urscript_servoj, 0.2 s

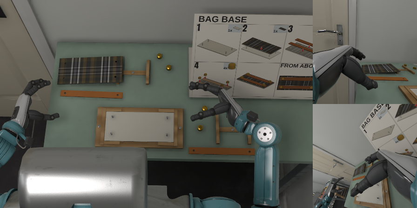R joints 0 28 14 113 96 -62 39, 433 -211 188, -1 100 -5, 97 0 -26, 96, tips 15 -12 123, 21 106 124, 4 106 125. L joints -9 45 -13 118 3 -12 84, 467 226 93, 48 -67 -56, -87 -31 -38, 91, tips 15 4 124, 21 -100 125, 4 -105 124. Torso joints 308. Base. Camera -52 -124 1310, 39 2 -92, 3 -100 -1
servoj([0.0013, 0.4879, 0.2387, 1.9671, 1.6750, -1.0853, 0.6865]) # right
rq_move(0) # right
set_thumb([0.015, -0.012, 0.123]) # right
set_index([0.021, 0.106, 0.124]) # right
set_middle([0.004, 0.106, 0.125]) # right
servoj([-0.1586, 0.7848, -0.2195, 2.0569, 0.0513, -0.2026, 1.4638]) # left
rq_move(13) # left
set_thumb([0.015, 0.004, 0.124]) # left
set_index([0.021, -0.100, 0.125]) # left
set_middle([0.004, -0.105, 0.124]) # left
set_torso([0.308])
set_base([0.000, 0.000, 0.0000])

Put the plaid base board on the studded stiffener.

servoj([0.0013, 0.4876, 0.2390, 1.9660, 1.6759, -1.0856, 0.6854]) # right
servoj([0.0337, 0.7944, -0.3633, 2.0531, 0.0365, -0.4054, 1.3906]) # left
rq_move(0) # left
set_thumb([0.015, 0.016, 0.121]) # left
set_index([0.021, -0.109, 0.122]) # left
set_middle([0.004, -0.110, 0.123]) # left
